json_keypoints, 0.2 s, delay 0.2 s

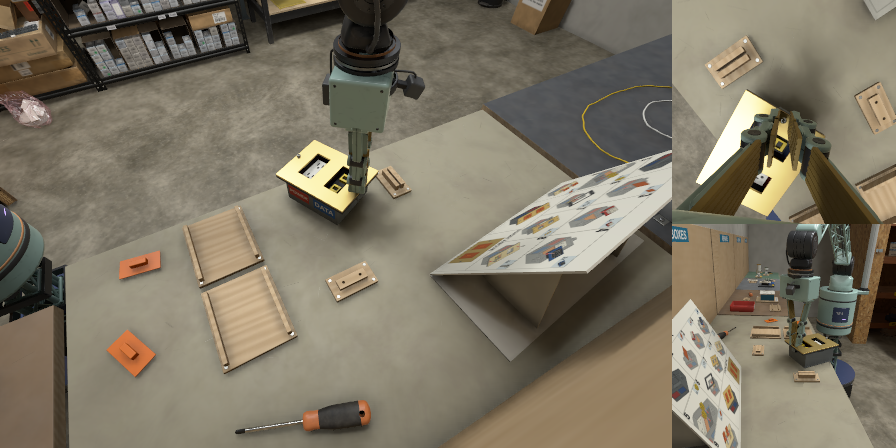R 921 -436 102, 0 0 -100, -64 -77 0, 14. Base. Camera 689 -809 570, 25 52 -82, 89 -45 -1
{"arm": {"points": [921.4, -436.4, 221.7, 931.9, -423.3, 101.7, 910.4, -449.4, 101.7]}, "base": [0.0, 0.0, 0.000]}

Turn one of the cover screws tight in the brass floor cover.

{"arm": {"points": [922.0, -436.3, 216.9, 932.7, -423.3, 96.9, 911.1, -449.4, 96.9]}, "base": [0.0, 0.1, 0.000]}
